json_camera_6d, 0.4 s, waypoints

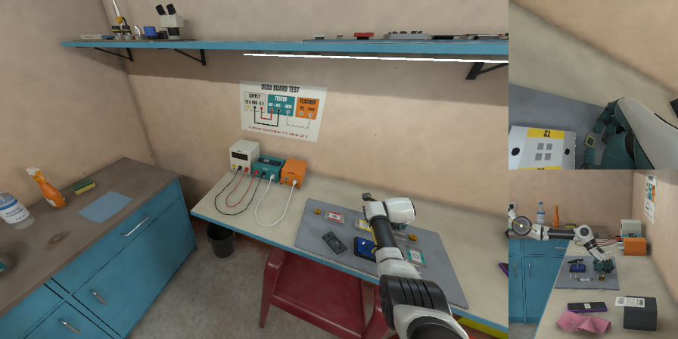R 526 243 781, 0 83 56, 76 -36 53, 12, tips 18 27 106, 18 65 107, 6 43 74, -10 40 66, -21 39 59. Base. Camera 653, 0 -82 -57
{"arm": {"position": [0.526, 0.243, 0.781], "rotation": [-0.646, -0.428, 0.632, 0.763, -0.364, 0.534], "gripper": 0.012, "thumb": [0.018, 0.027, 0.106], "index": [0.018, 0.065, 0.107], "middle": [0.006, 0.043, 0.074], "ring": [-0.010, 0.040, 0.066], "little": [-0.021, 0.039, 0.059]}, "base": [0.000, 0.000, 0.000]}

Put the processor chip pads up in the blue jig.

{"arm": {"position": [0.526, 0.250, 0.786], "rotation": [-0.646, -0.429, 0.631, 0.763, -0.365, 0.533], "gripper": 0.013, "thumb": [0.018, 0.027, 0.107], "index": [0.017, 0.066, 0.107], "middle": [0.006, 0.043, 0.074], "ring": [-0.010, 0.041, 0.066], "little": [-0.021, 0.039, 0.060]}, "base": [0.000, 0.000, 0.000]}
